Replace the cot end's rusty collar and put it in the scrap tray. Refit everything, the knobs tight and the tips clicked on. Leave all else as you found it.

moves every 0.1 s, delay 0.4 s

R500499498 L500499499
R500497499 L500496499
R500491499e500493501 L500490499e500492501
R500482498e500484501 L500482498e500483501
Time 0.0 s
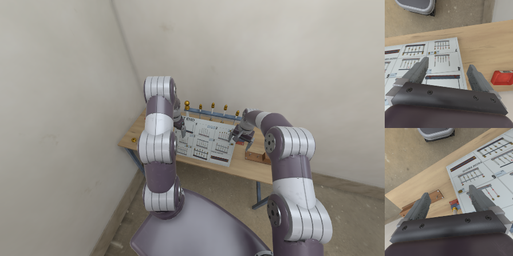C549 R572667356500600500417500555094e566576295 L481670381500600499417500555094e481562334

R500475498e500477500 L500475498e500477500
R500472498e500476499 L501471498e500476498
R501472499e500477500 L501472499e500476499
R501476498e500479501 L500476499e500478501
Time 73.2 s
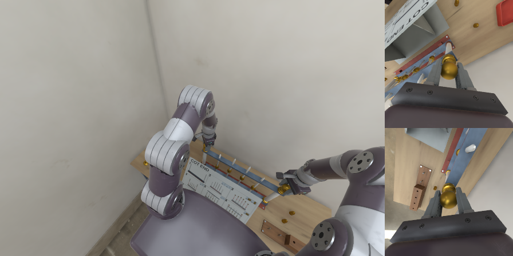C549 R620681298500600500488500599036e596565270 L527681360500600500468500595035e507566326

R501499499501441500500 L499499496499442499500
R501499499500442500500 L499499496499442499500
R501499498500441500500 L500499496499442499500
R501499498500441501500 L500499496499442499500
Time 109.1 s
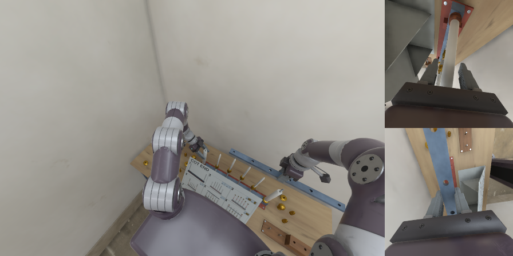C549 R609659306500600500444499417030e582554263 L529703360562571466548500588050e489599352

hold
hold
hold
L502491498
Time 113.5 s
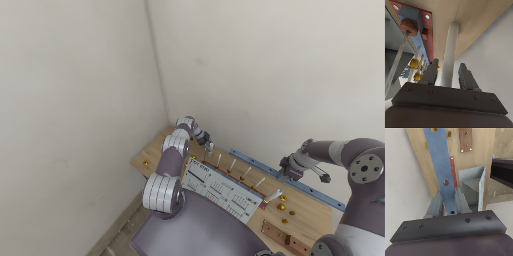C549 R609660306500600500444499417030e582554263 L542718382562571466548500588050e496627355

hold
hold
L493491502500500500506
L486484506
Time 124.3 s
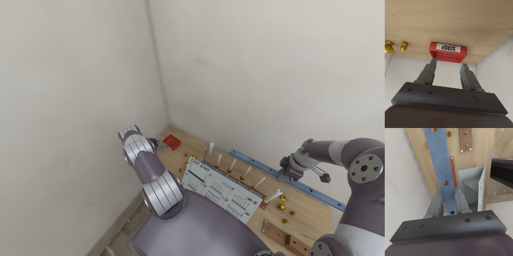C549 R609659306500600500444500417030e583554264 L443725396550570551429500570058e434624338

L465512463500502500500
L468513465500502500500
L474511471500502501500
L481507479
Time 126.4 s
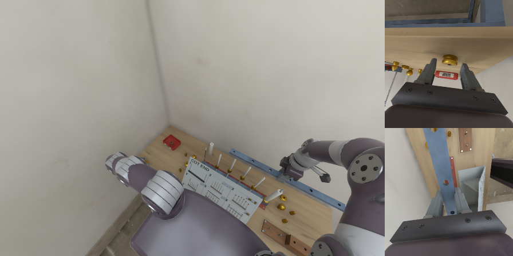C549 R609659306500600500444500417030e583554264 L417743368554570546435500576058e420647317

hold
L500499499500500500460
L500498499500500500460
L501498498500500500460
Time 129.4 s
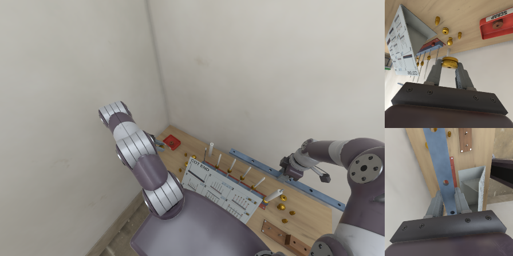C549 R609660306500600500444499417030e583554264 L461686365570571509487500599035e438585333

L553485495500515499500
L554491494500514499500
L555495494501514499500
L555500494501514499500
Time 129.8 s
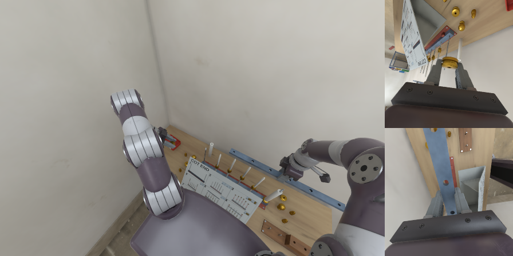C549 R609660306500600500444500417030e583554264 L481674363570571495507501600035e452574335

L554502494500514499500
L553503495500513500500
L549503495501512500500
L540503495501510499500
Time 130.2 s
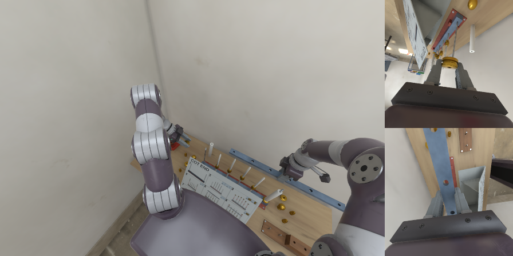C549 R609659306500600500444500417030e583554264 L503672361568571481527500596035e467571338

L530502496500507499500
L516500498500504499500
hold
hold
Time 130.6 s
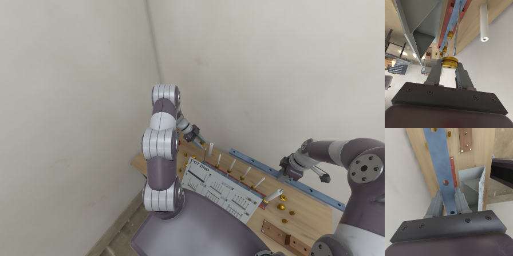C549 R609660306500600500444499417030e582554263 L524674359563571469544500590035e482573341

hold
hold
hold
hold
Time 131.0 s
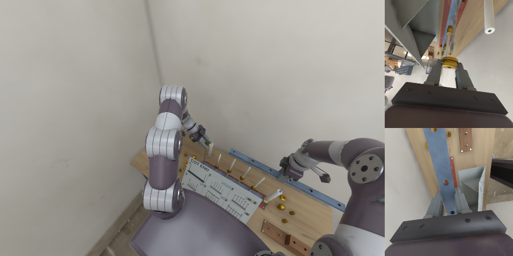C549 R609660306500600500444499417030e582554263 L530674359562570465549500587035e488575343

L500505499
L500511498
L500511498
L500507499
L500504499
L500504498
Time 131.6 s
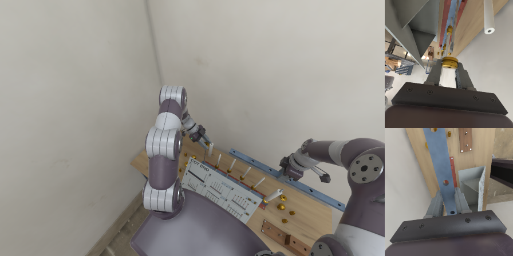C549 R609660306500600500444500417030e582554263 L530675359562570465549500587035e488576343

L499504498
L499504499
hold
hold
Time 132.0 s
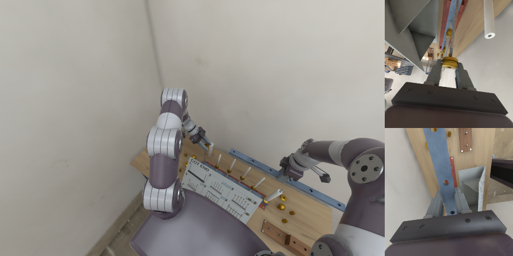C549 R609660306500600500444499417030e582554263 L530679359562570465549500587035e489579344

hold
hold
L500505498
L500513498
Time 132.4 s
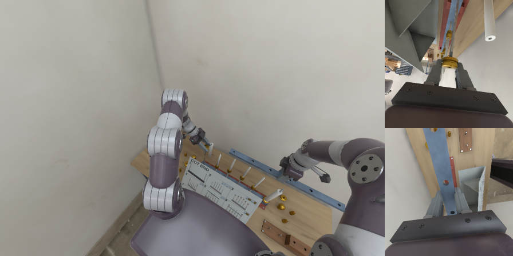C549 R609660306500600500444500417030e583554263 L530681359562570465549500587035e489580345

L500519499
L499521499
L499530499
L500539499
L500543499
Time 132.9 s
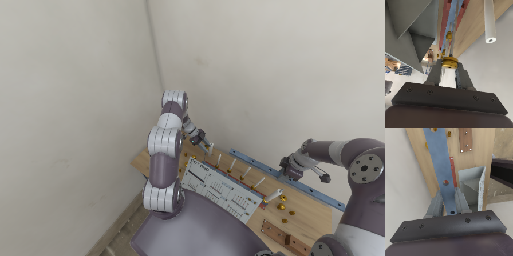C549 R609659306500600500444500417030e582554264 L530684359562570465549500587035e489582346

L499544499
L499544499
L499544499
L499544499
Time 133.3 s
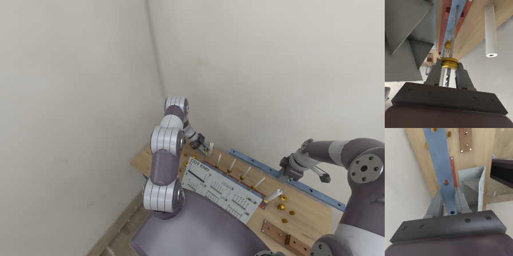C549 R609660306500600500444500417030e583554263 L530696359562570465549500587035e489593350

L499543499
L499537499
L499530499
L500520499
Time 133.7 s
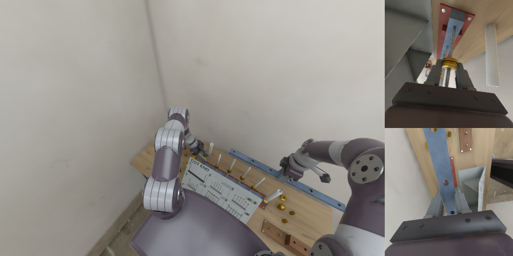C549 R609659306500600500444500417030e582554263 L530715359562570465549500587035e490611354

L500511499
L500507499
L499507499500500500519
hold
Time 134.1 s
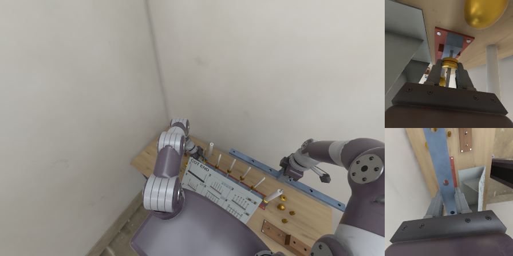C549 R609659306500600500444500417030e582554263 L530731359562570465549500587035e489627353

hold
hold
hold
hold
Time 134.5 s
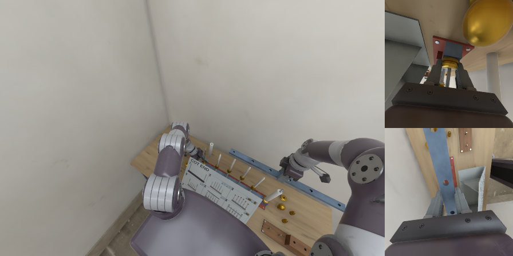C549 R609659306500600500444500417030e582554263 L530736359562570465549500587043e489631353

L493491502
L485482508
L476475515
L470474522500500500496
L466477529
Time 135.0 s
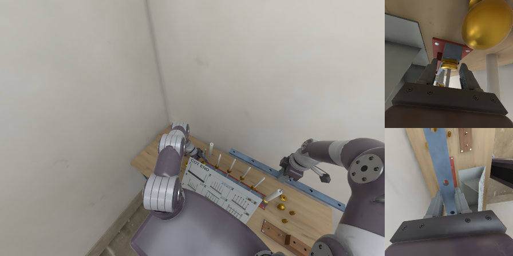C549 R609660306500600500444500417030e582554263 L530736359562570465549500587054e489632353

L467481535500500501500
L475481538
L489478538
L514477529
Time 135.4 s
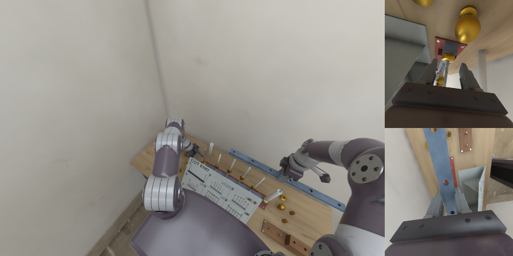C549 R609660306500600500444499417030e582554263 L521728365562570466549500587052e483625355

L535478518
L546481508
L547483503
L538488499
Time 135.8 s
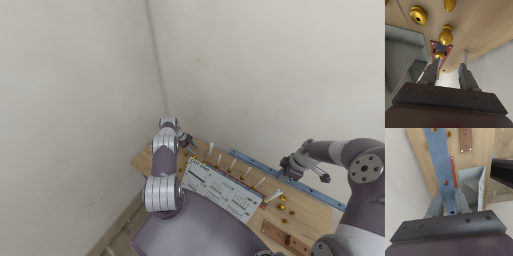C549 R609659306500600500444500417030e583554263 L511719381562571466548500588050e477626356

L528491499
L515495498
hold
hold
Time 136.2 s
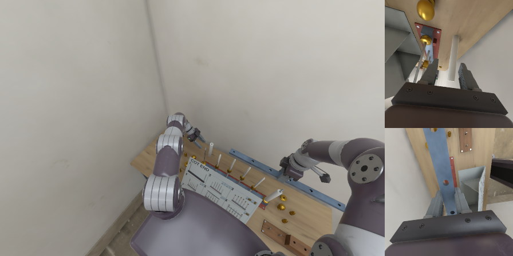C549 R609660306500600500444499417030e582554263 L527712386561571465549501587050e487623357

hold
hold
hold
hold
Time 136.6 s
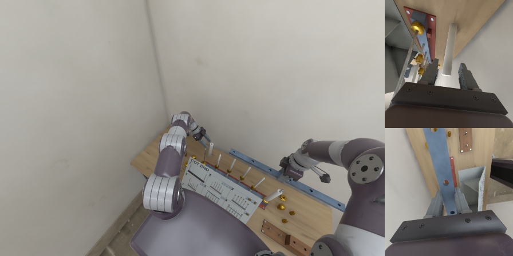C549 R609660306500600500444500417030e582554263 L535710386562571466548500587050e491621356

L507507494
L514514490
L516516489
L513512493
L509508494
L506505496
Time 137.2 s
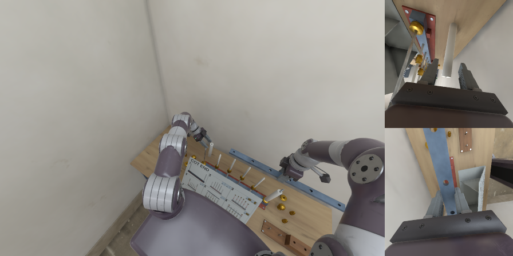C549 R609659306500600500444500417030e583554263 L537712385562571465549500587050e492622356

L502502497
hold
hold
L500499499500500500460
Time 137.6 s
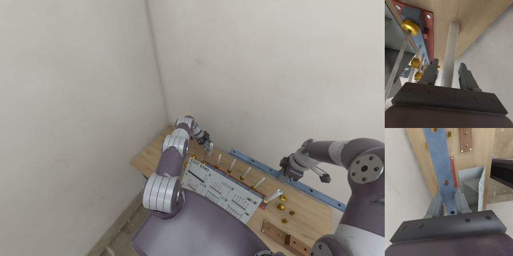C549 R609660306500600500444499417030e582554263 L542717382562571465549500587050e495626355

L500499499500500500460
L500499498500500500464
hold
hold
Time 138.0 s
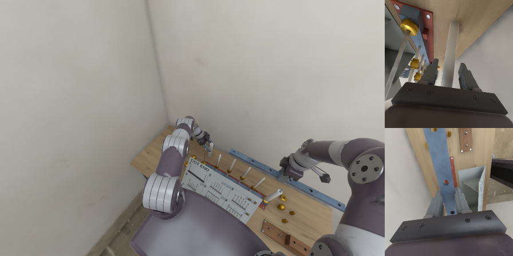C549 R609660306500600500444500417030e582554263 L542718382562571466548500587049e496627355

hold
L500486499
L500472498
L499457497
L497449494
L495442492
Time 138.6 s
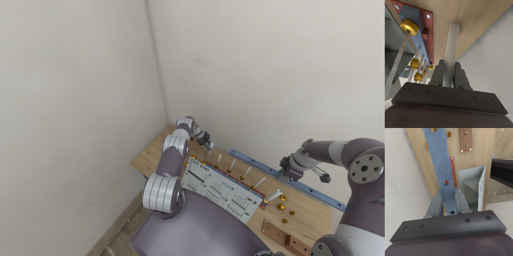C549 R609660306500600500444500417030e582554263 L542718382562571466548500587025e496627355

L494441490
L494442489
L494441490
L493441489
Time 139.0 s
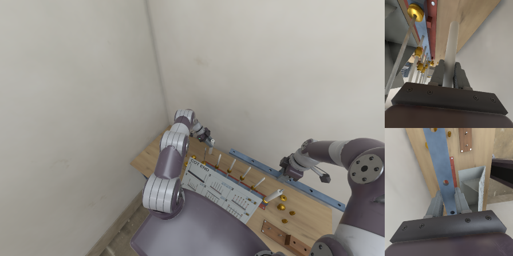C549 R609660306500600499444499417030e582554263 L542703381562571466548500588025e496611355

L493442488
L491443485
L489445482
L485452476
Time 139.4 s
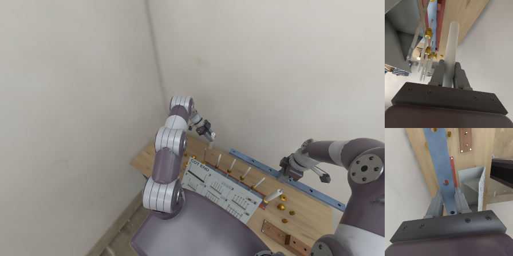C549 R609660306500600500444499417030e582554263 L540680377562571466548500588025e494588350

R499497499501500500500 L482462471
L482478471
L485493475
L491499485
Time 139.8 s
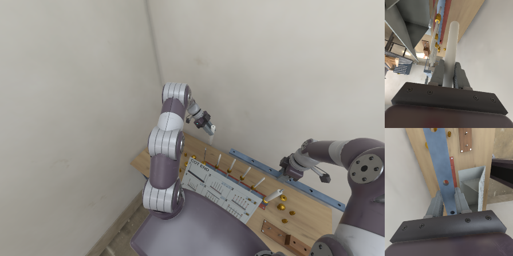C549 R609660306500600500444499417030e582554263 L536657372562571466548500588025e491570341

hold
hold
hold
hold
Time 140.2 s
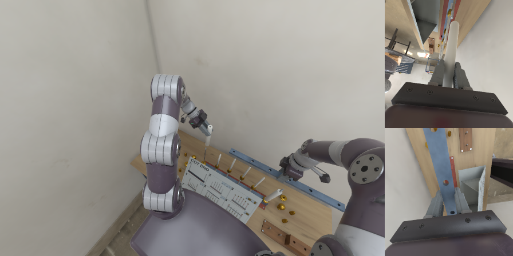C549 R609659307500600500444500417030e582554264 L529648361562571466548500588025e487559332

hold
R500497498 L499499498
hold
hold
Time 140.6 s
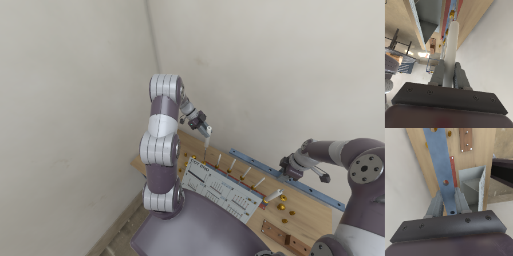C549 R609660306500600500444500417030e582554263 L529648360562571465548501587025e486559331

hold
L500504498
L499510498
L499510498
L499506499
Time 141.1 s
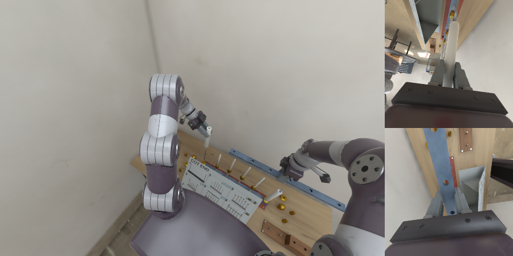C549 R609659306500600500444500417030e582554263 L529648360562571466548500587025e486559331

L500504499
L500503498
L499503498
L499503498
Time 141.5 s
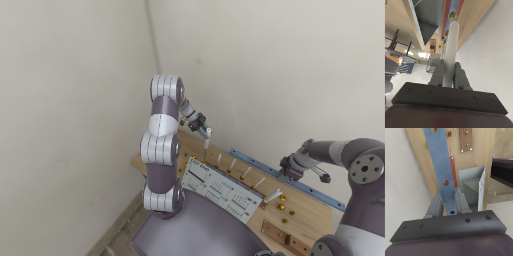C549 R609659306500600500444500417030e582554263 L528651360562571465549501587025e486561332

hold
L500500499
hold
hold
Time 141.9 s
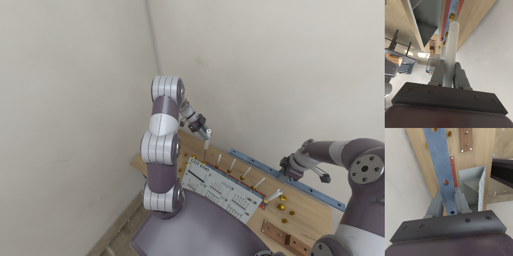C549 R609659306500600500444500417030e582554263 L528653360562571466549500587025e487562333

L499505498
L499512498
L500516499
L500518500
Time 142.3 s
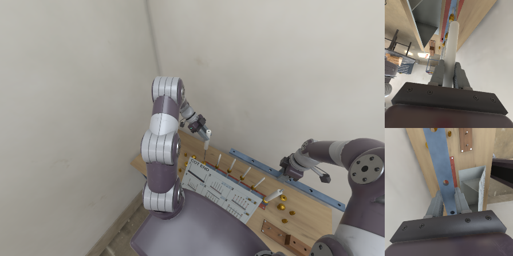C549 R609659306500600500444500417030e582554263 L529654360562571465549500587025e487562334

L500526499
L499534498
L499539498
L500541500501499500500
